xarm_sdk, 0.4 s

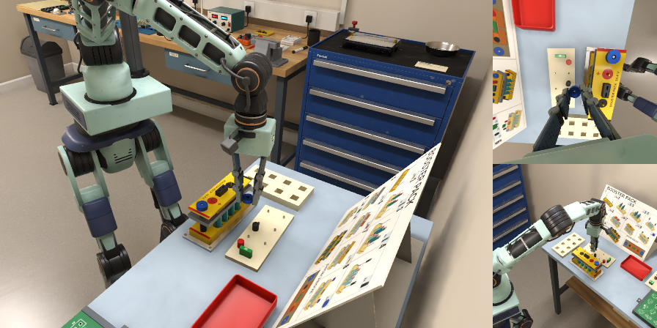R 585 75 965, 1 -1 -100, -81 -59 0, 24. Base. Camera 1076 -355 1488, -63 54 -56, 64 77 3
arm.set_servo_cartesian([585.3, 75.2, 964.9, -179.8, -0.8, -53.8])
arm.set_gripper_position(150)
base.move(0.0, 0.0, 0.0)

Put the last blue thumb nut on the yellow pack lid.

arm.set_servo_cartesian([515.3, 107.9, 989.1, -180.1, -0.1, -5.5])
arm.set_gripper_position(99)
